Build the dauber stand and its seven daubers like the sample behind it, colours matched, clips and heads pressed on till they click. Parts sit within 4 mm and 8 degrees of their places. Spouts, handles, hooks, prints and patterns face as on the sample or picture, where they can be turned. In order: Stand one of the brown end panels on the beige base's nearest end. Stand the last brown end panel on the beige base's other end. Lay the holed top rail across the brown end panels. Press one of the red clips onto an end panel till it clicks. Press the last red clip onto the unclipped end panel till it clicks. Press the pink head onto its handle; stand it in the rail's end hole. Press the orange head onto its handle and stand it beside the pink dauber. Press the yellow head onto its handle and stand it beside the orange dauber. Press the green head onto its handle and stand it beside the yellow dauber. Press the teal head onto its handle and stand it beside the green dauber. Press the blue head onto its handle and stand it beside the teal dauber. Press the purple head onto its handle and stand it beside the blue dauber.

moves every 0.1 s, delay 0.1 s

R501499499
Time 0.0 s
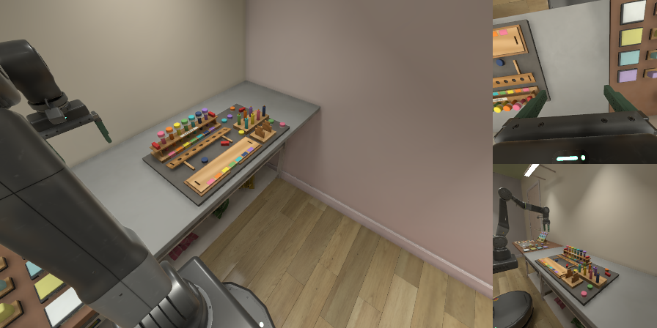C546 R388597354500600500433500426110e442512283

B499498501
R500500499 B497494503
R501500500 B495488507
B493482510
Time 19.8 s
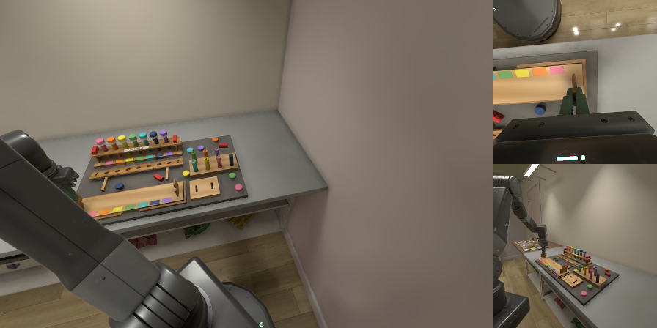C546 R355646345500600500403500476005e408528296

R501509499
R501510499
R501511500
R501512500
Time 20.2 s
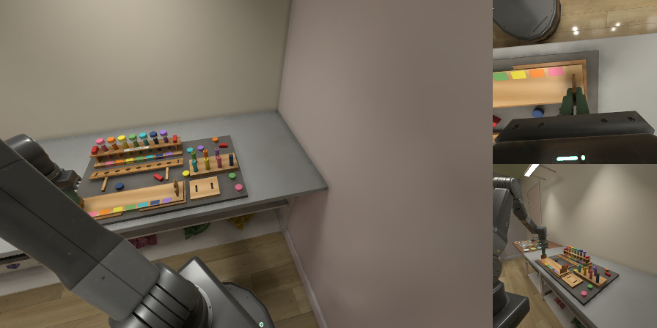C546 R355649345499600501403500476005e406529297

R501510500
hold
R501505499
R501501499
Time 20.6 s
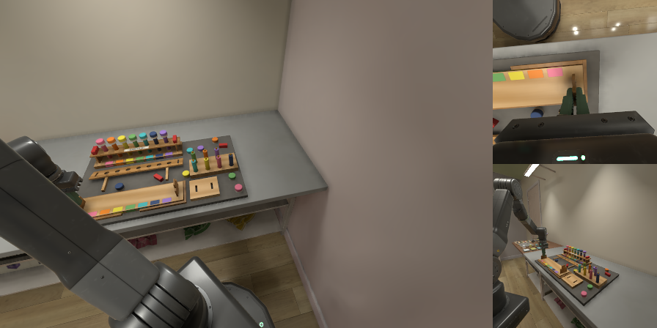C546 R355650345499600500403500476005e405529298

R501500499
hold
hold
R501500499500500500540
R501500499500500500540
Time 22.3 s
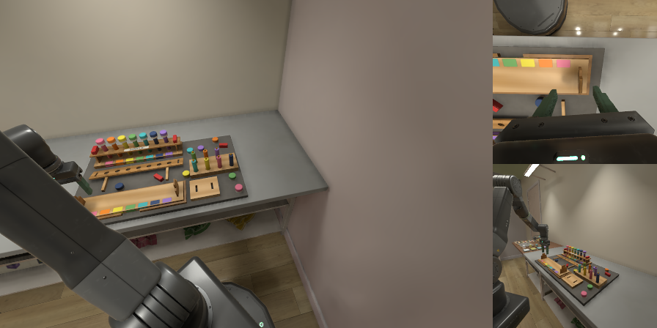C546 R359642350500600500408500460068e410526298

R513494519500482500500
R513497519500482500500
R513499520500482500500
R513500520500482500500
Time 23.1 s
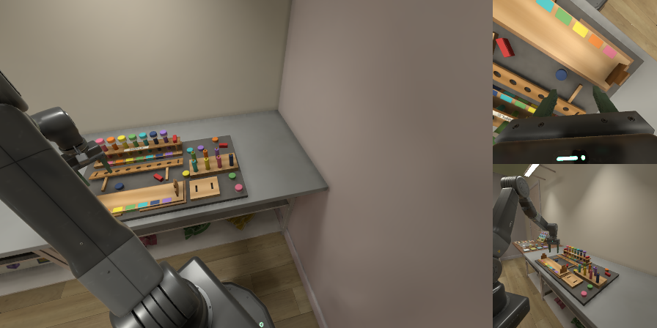C546 R369641368499600500444500417068e414528307

R513504519500482500500
R513505519500482500500
R513506520500482500500
R512506520501482500500
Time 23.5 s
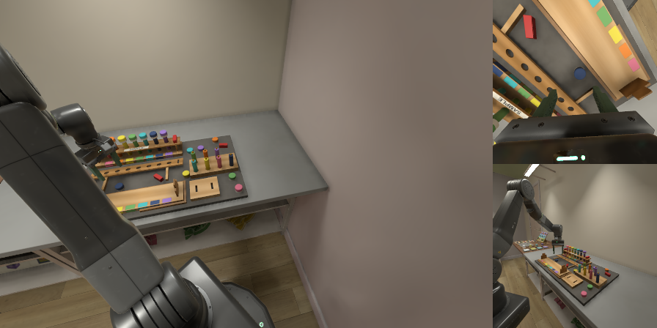C546 R375644377500600499469499405068e414531313

R512506519501482500500
R513507519500482500500
R513508519500482500500
R513508519501482500500
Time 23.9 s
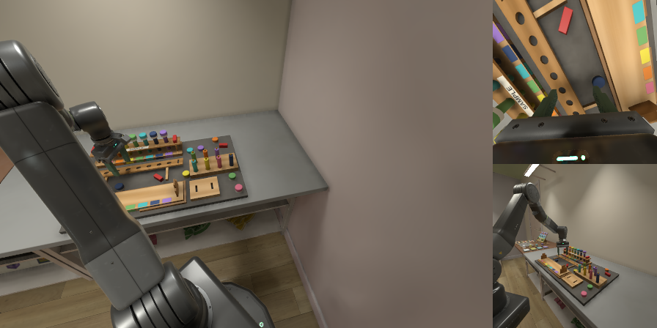C546 R380647386499600499496499400068e415534319

R512509518501483500500
R511509518500484500500
R509509514500487500500
R506507509501492500500
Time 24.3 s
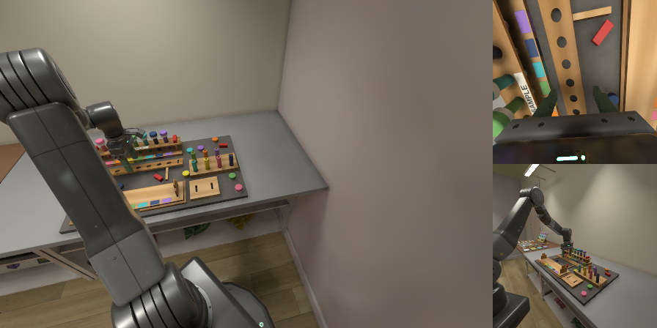C546 R385652394500600499520499402068e416538325

R503504504501496500500
hold
R501500499
hold
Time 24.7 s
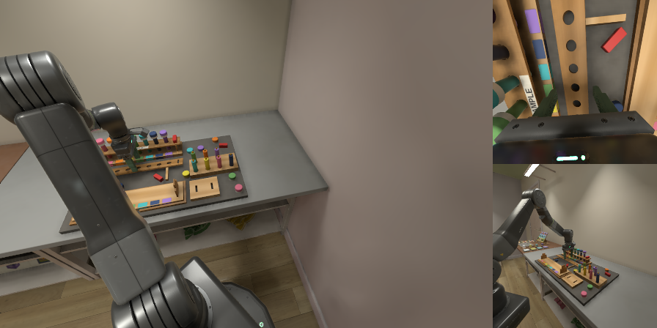C546 R386653395500600500524500403068e416539327

hold
hold
hold
R499499498
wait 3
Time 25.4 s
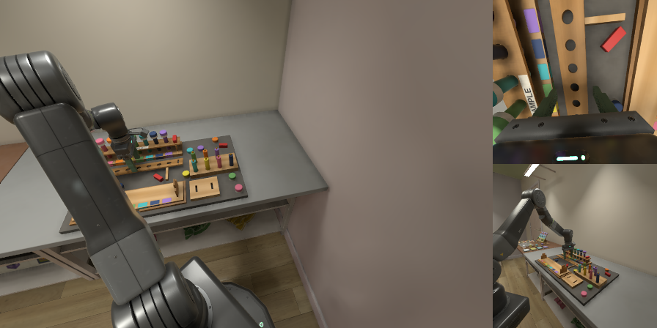C546 R385653395500600500524500403068e415539326

R500506499
R500514499
R500517499
R501515499
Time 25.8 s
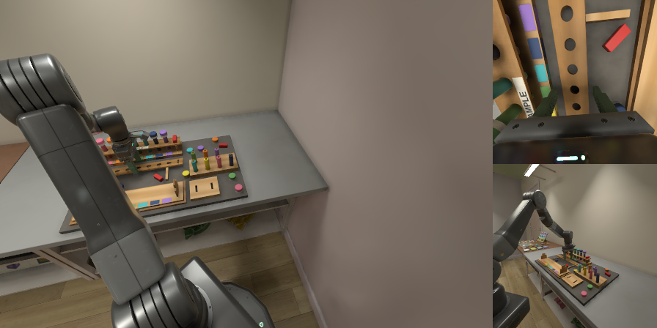C546 R385658395500600500524500403068e414541328

R501509499500499500500
hold
hold
hold
R500499499500500500474
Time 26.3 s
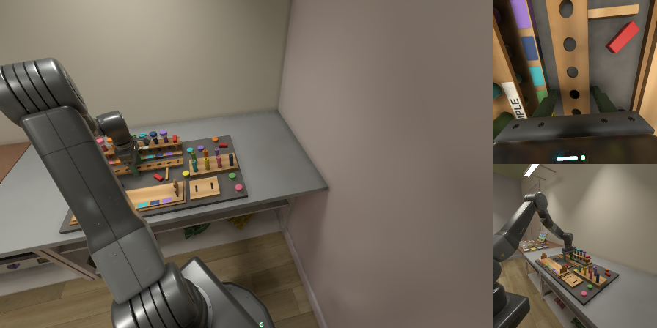C546 R385661395500600500525500403068e413542329

hold
hold
hold
hold
hold
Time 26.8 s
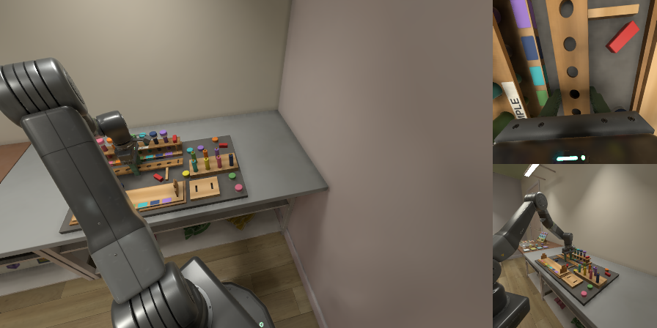C546 R385661395500600500525500403053e413542329

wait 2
R501491498
R501482496501500500500
R504474484503500500500
R507471471505500501500
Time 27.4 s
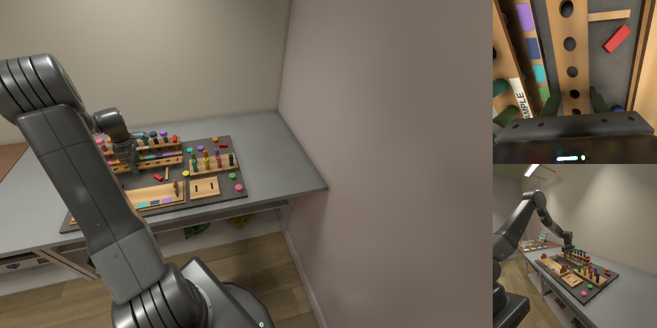C546 R386656393500600501525501403053e415540327

R509472461507500502500
R510478456507500502500
R510483453508500502500
R511485452508500502500
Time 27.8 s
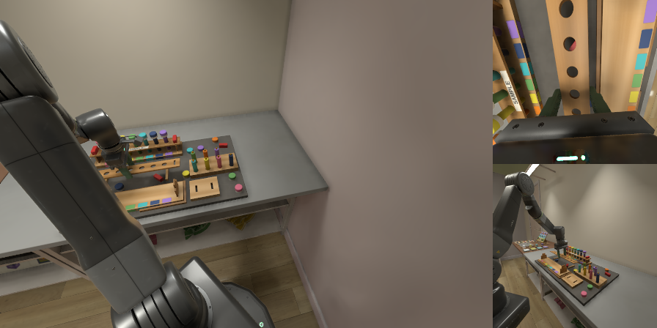C546 R390644374496599513524514404053e424523306

R511489454508500502500
R510493459507500501500
R507498471504500501500
R504501483502500501500
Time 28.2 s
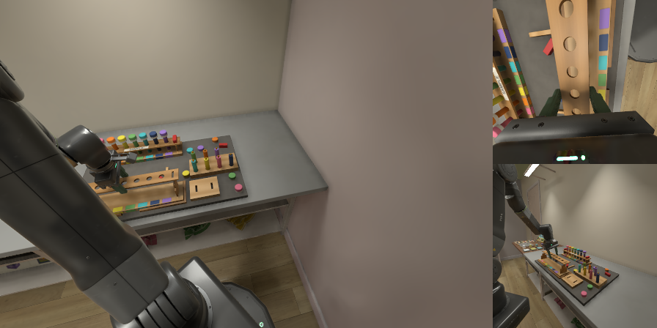C546 R394641357494597523524524406053e432516292

R502502492
hold
hold
hold
hold
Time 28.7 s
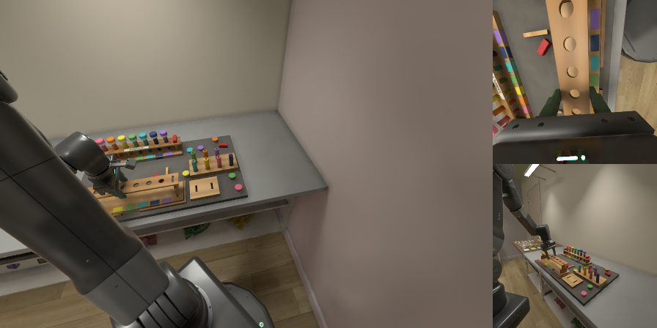C546 R395642355494597524524525406053e432516290

hold
R501500500501500500500
hold
hold
hold
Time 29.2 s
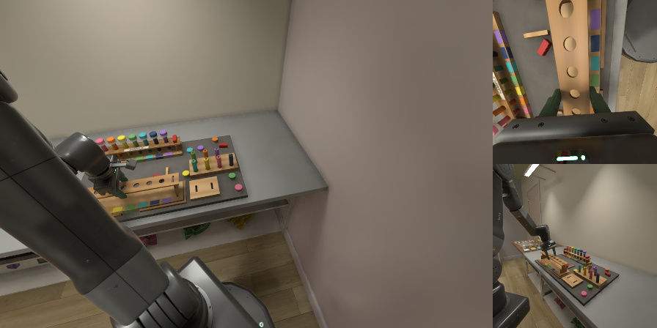C546 R395642355494597525524525406053e432516290

R501501500
R500504500
R500506499
R500506499
R501506500
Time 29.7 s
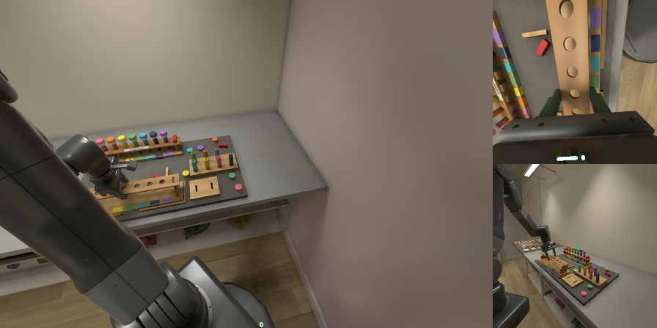C546 R395644355494597525524525406053e430516292

R501507500
R500508499
R500508499
R501506500
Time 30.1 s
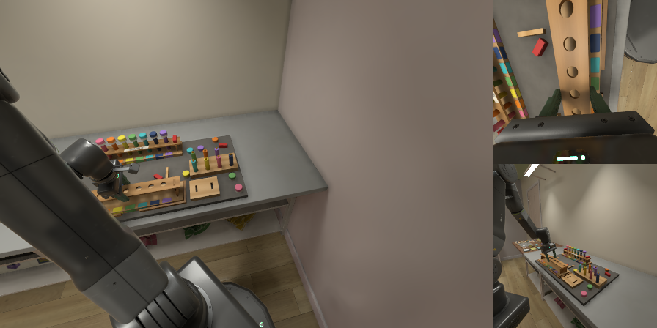C546 R395647355494597525524525406053e429517294

R501504500
hold
hold
R500501499500500500520
hold
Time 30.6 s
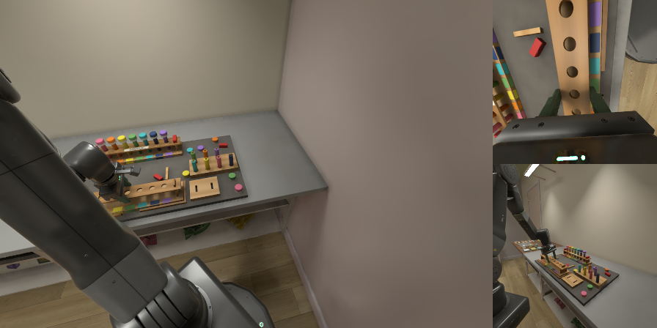C546 R395649355494597525524525406052e427518295

hold
hold
hold
hold
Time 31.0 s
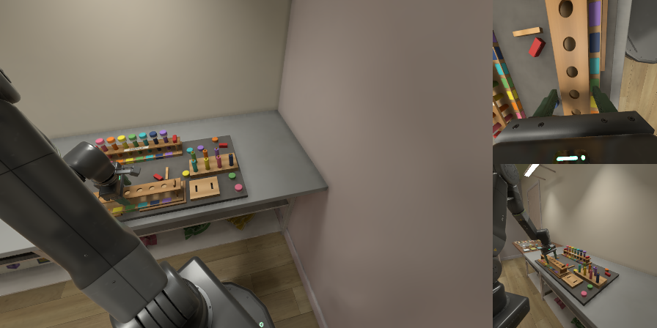C546 R395650355494597524524525406072e427518295

R501497500
R501490500
R501482500
R501476500
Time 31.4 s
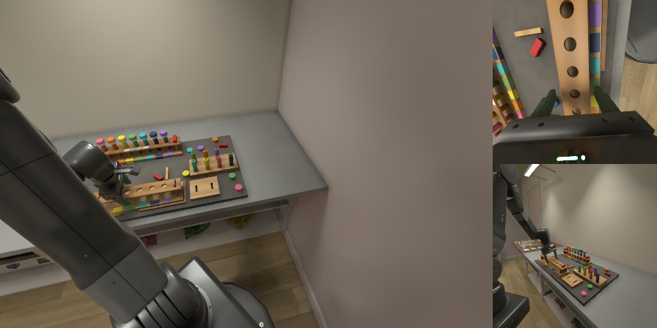C546 R395647355494597524524525406072e430517292

R503474502
R513478512499500500500
R524485523498500499500
R532490532497501499500
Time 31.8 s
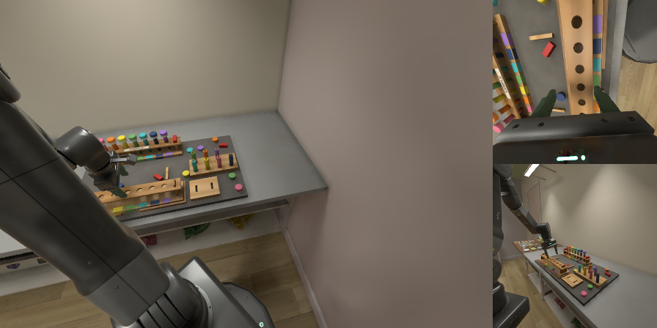C546 R399637359494597524524524406072e437514290

R536492536496501499500
R537494538497501499500
R538496538497500499500
R538497537497500499500
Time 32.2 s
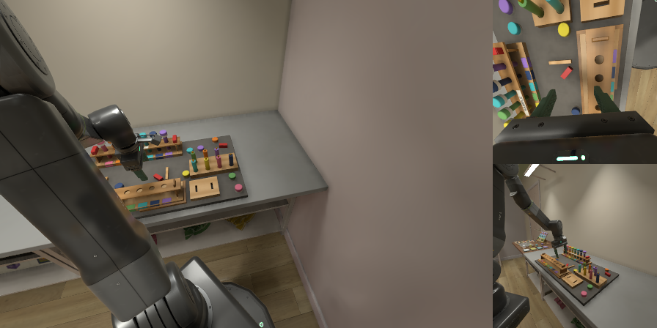C546 R414634375495598518523519405072e440516299

R538497537497501499500
R538498537497501499500
R538500538497501499500
R538501538497500498500
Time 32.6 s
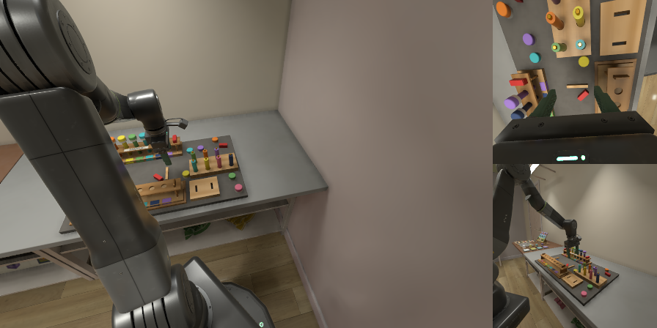C546 R431633392496599513523513404072e444521312

R537502537497500498500
R537503536497501499500
R537504536497501499500
R537506537497501499500
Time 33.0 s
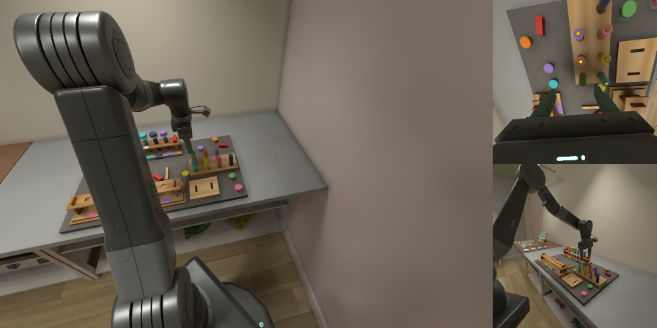C546 R448635409498600507522507403072e448529327

R537508536497501499500
R537512535497500499500
R535516534498500499500
R529523528498501499500
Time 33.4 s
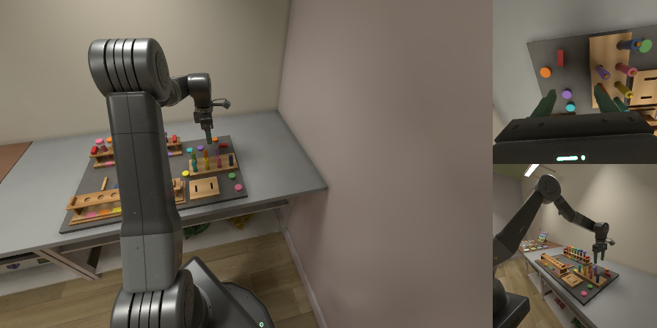C546 R464639425499600502522502402072e455542343

R521527521
R511524511500500499500
R504517502
R500508499
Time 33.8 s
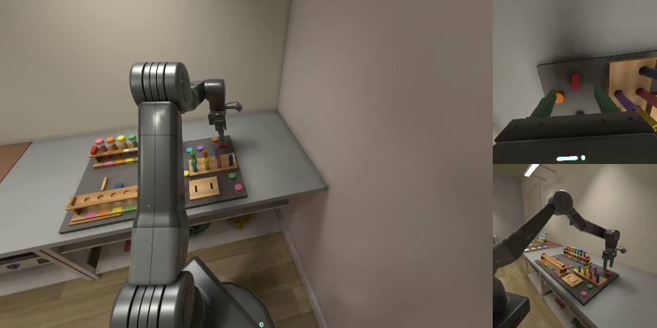C546 R471650433500600500521500402072e457551351

hold
R500499499
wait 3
R500498498
hold
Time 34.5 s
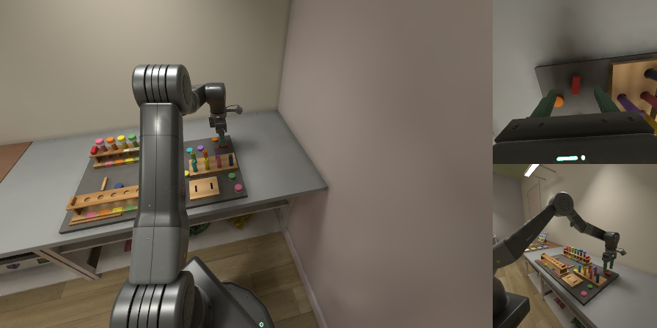C546 R471652433500600500521500402072e457551351

hold
hold
R500497498500503500460
R501496498500506500460
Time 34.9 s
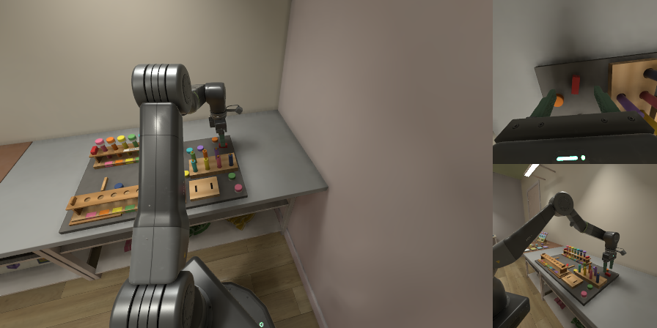C546 R471652433500600500521500402072e457551351

R501496498500508500460
R501500499500509500500
R501511499500508500500
R501521499500506500479
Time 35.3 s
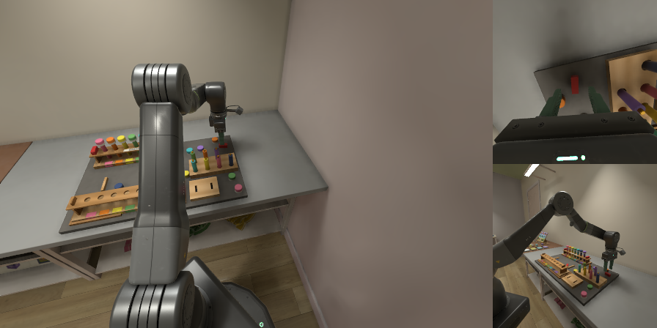C546 R472653433500600500507500400032e457552352

R501522499500504500500
R500515498
R500507498
R500501499
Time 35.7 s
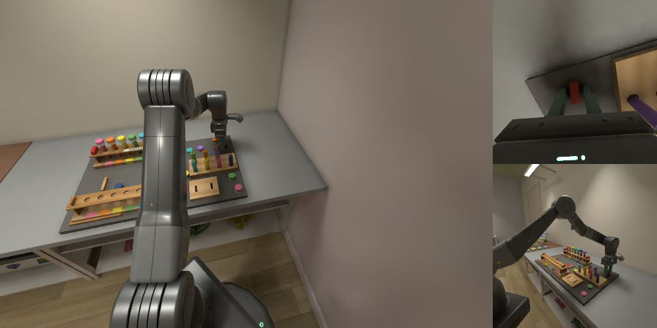C546 R472660433500600499504499400030e457555354

hold
hold
hold
hold
R500499499500500500477
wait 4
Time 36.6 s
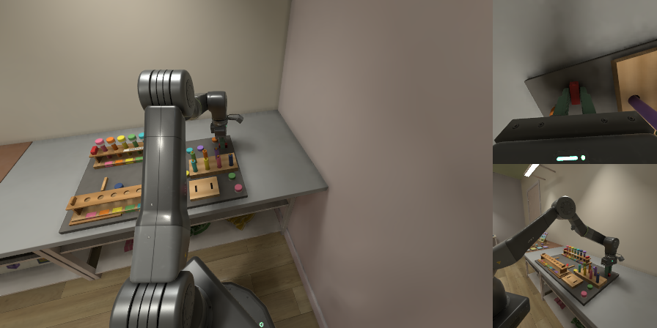C546 R472660433500600499504499400015e457555354

hold
R500494498
R499485498
R494476494501502500500
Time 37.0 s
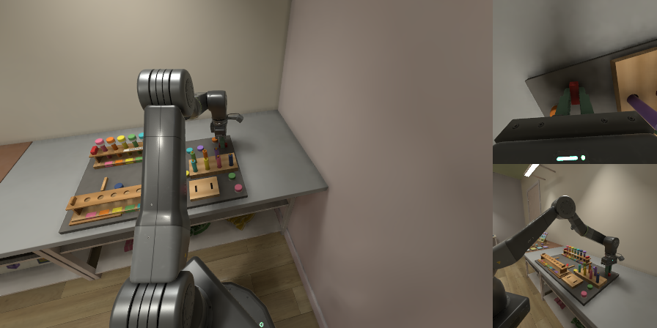C546 R472658433500600500504500400015e457553353

R484469487500505500500
R473467479500508500500
R465472473500511500500
R462479470500513500500
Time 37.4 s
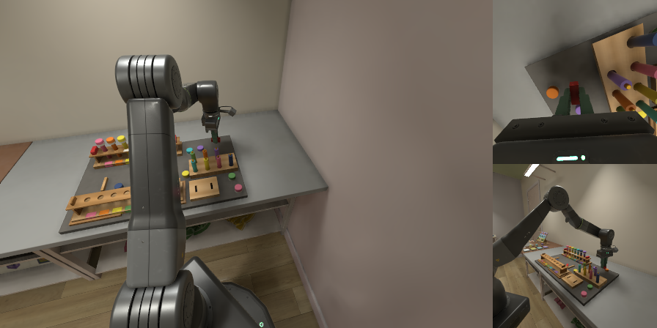C546 R461645425500600500492500400015e452542343

R460485469500514501500
R459488468499514501500
R459489467499513500500
R458491467500513500500
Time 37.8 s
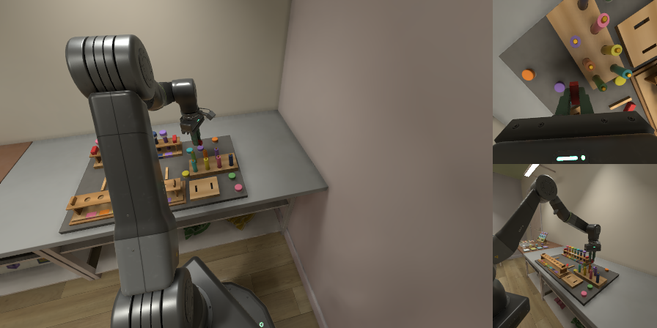C546 R443639411500600500471500404015e444533332

R458493467500514500500
R459494468500514500500
R459495468500514501500
R458495467500514501500
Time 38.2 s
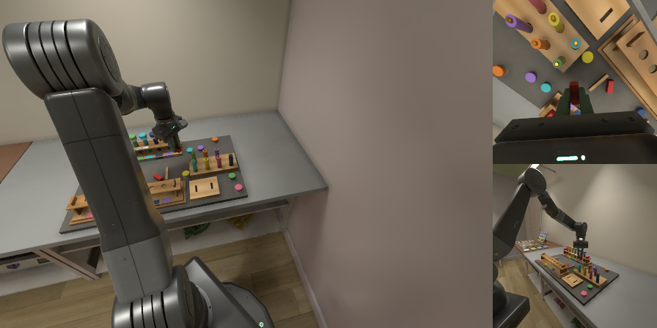C546 R425637397500600500451500413015e438527321

R458496467500514500500
R458497467499514500500
R458498468499514501500
R458499468500514501500
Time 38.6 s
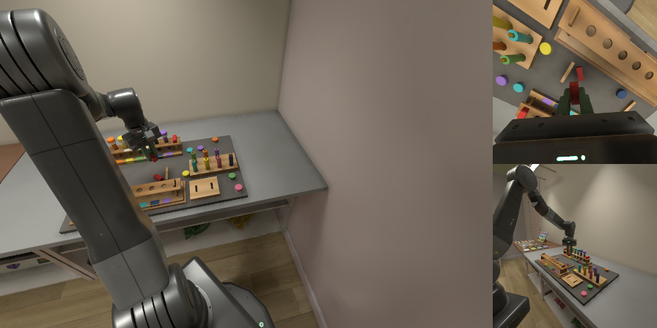C546 R406636383500600500433500425015e431524312

R458499467500514500500
R459499467500514500500
R459500467500514501500
R458501468500514501500
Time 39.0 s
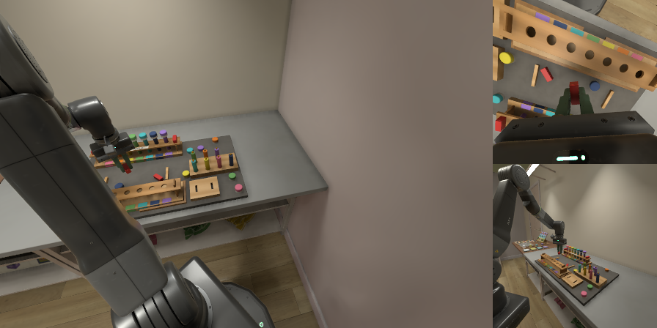C546 R388636369500600500419500441015e425522304

R458502468500514500500
R459502468500514500500
R459502468500514501500
R460503469499514501500
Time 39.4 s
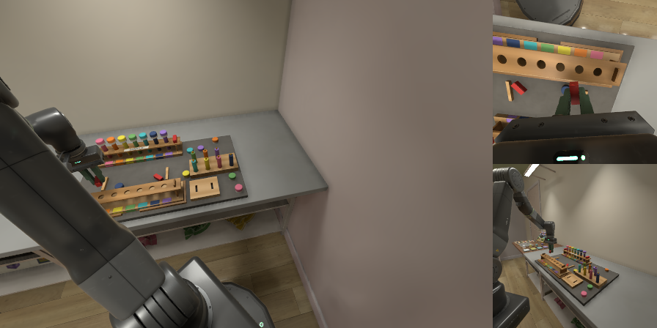C546 R369637355501600501408501460015e417523298

R463504471499513501500
R471505477500510501500
R481504485500506500500
R491503492500503500500
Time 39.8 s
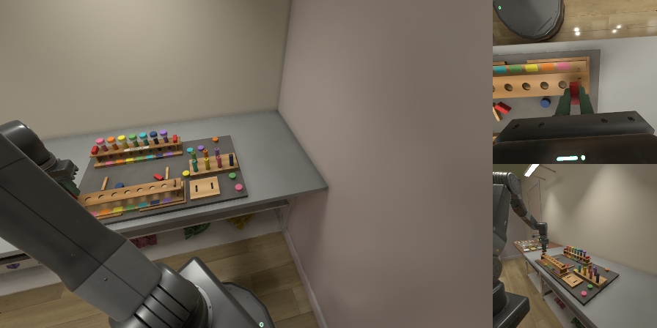C546 R356639345501600500403501475015e411525295

R497501497
hold
hold
hold
hold
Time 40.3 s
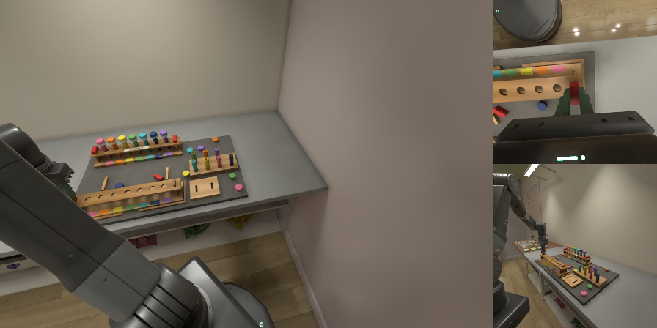C546 R355640344500600500403500475015e410526295

hold
R502500500
hold
hold
R501499500
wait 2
R501502500
R501504500
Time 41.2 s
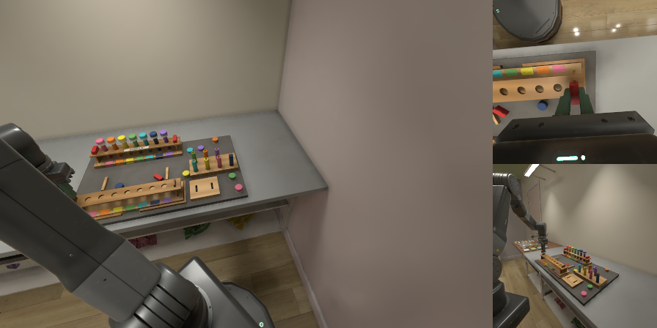C546 R355640344500600500403500475015e410526295

R501506500
R501507500
R501509500
R501511500
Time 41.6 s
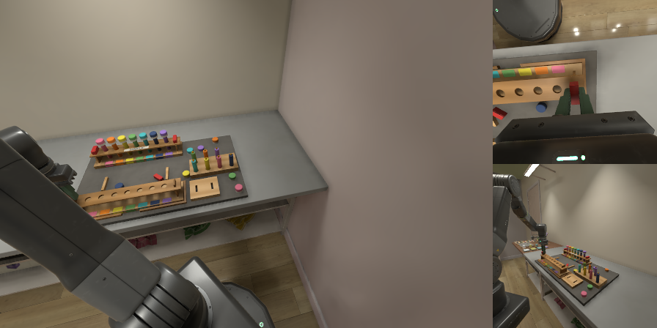C546 R355643345500600500403500475015e408527296

R501513500
R501513499
R501515499
hold
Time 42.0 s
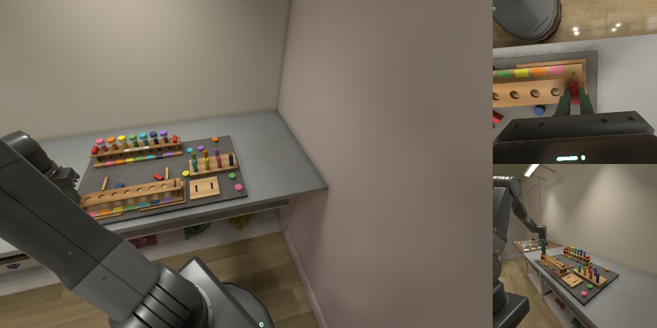C546 R355646345500600500403500475015e406528297

R501508500
R501501500
R501500500
hold
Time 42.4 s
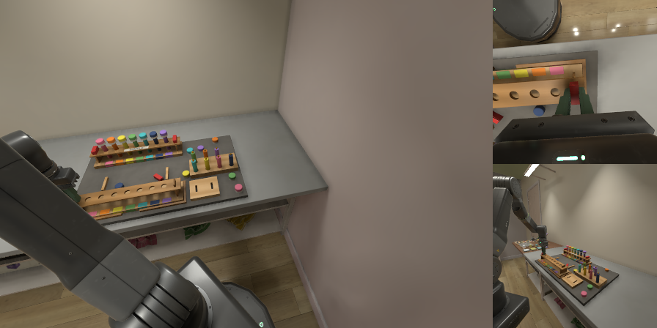C546 R355646345500600500403500475015e407528297

hold
R502500500500500500511
hold
hold
hold
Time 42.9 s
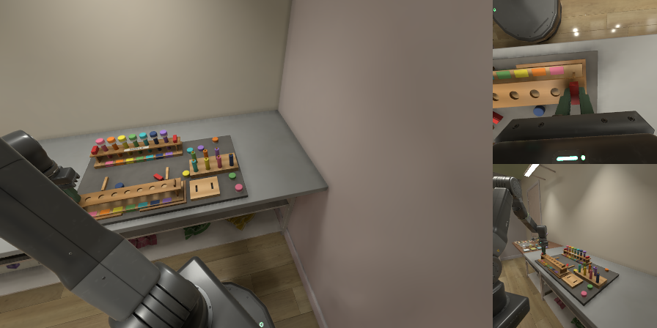C546 R355646345500600499403500475023e407528297

hold
hold
R500494499
R500486499
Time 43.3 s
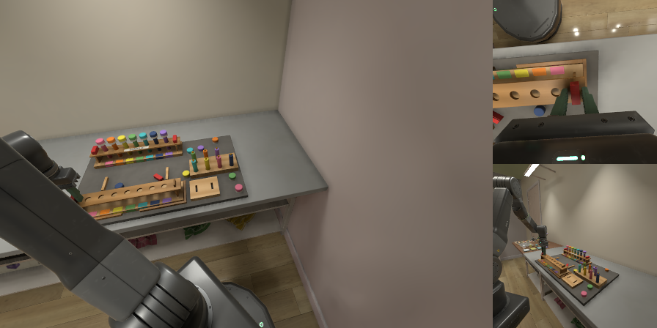C546 R355645345500600500403500475026e408527296

R502477500
R504471502501499500500
R513473508500495500500
R526482516500490500500
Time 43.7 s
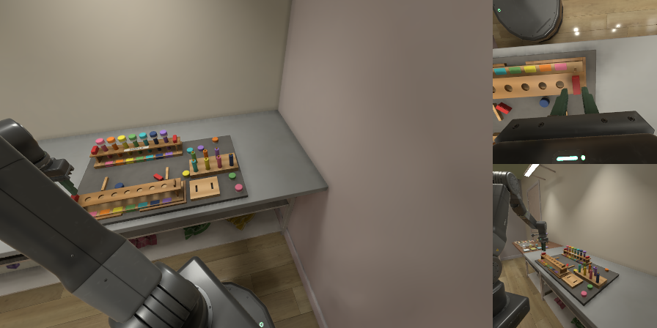C546 R358634346500600500404500472026e414523294

R537494524500486500500
R542502527500483500500
R543508528500483500500
R543511527500483500500
